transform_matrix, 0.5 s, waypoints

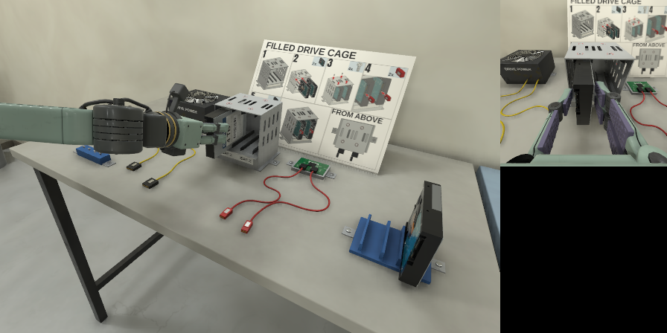R 829 -196 107, 91 -23 -35, -24 -97 0, 38. Base. Camera 282 -429 368, 83 21 -51, 27 -96 4
matrix: 0.336 -0.240 0.911 0.829 -0.080 -0.971 -0.226 -0.196 0.939 0.003 -0.345 0.107; gripper: 0.038
base: 0.000 0.000 0.000

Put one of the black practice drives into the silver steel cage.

matrix: 0.334 -0.248 0.909 0.832 -0.083 -0.969 -0.234 -0.196 0.939 0.003 -0.344 0.106; gripper: 0.000
